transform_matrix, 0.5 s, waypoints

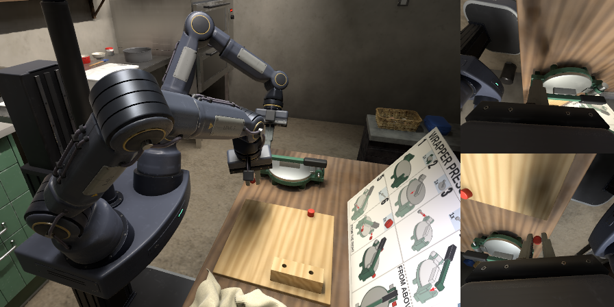R 382 128 75, 1 36 -93, -94 -32 -14, 17. L 379 343 77, 3 -58 -82, 100 6 0, 0. Base. Camera 544 -548 562, -28 82 -50, 95 31 -1
right matrix: 0.352 -0.936 0.012 0.382 -0.873 -0.324 0.365 0.128 -0.337 -0.139 -0.931 0.075; gripper: 0.017
left matrix: -0.050 0.998 0.031 0.379 0.815 0.059 -0.577 0.343 -0.578 -0.004 -0.816 0.077; gripper: 0.000
base: 0.000 0.000 0.000

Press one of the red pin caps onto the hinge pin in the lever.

right matrix: 0.106 -0.993 -0.054 0.387 -0.667 -0.111 0.737 0.191 -0.738 -0.042 -0.674 0.075; gripper: 0.000
left matrix: -0.036 0.999 0.033 0.380 0.816 0.048 -0.576 0.343 -0.577 0.006 -0.816 0.076
